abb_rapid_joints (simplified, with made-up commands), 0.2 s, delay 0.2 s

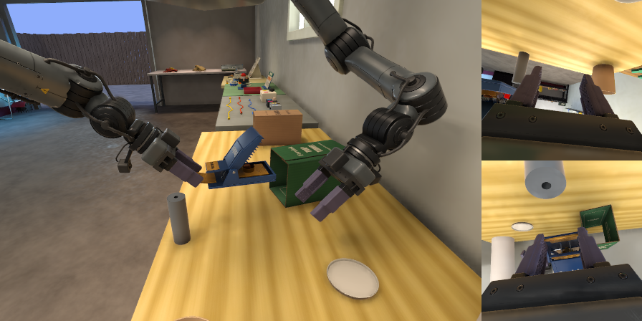R joints -52 45 -65 119 43 -2 -9, -2 -90 180, 55 44 -71, -63 78 0, 49. L joints 38 14 -72 74 -76 -2 -4, 261 -56 152, -54 -47 -69, 66 -75 0, 60. Torso joints 753. Base. Camera 343 -511 447, -43 81 -40, 89 46 -3
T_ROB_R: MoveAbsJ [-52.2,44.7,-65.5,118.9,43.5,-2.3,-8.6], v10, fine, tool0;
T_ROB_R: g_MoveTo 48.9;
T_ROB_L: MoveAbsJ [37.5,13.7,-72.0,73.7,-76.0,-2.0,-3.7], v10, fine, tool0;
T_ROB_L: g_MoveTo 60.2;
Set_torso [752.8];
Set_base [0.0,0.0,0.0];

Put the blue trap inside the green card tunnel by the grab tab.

T_ROB_R: MoveAbsJ [-51.1,32.7,-69.5,109.9,45.5,-0.3,-12.9], v300, fine, tool0;
T_ROB_R: g_MoveTo 39.2;
T_ROB_L: MoveAbsJ [37.5,13.7,-72.0,73.6,-76.0,-2.0,-3.8], v10, fine, tool0;
Set_base [0.0,0.1,0.0];
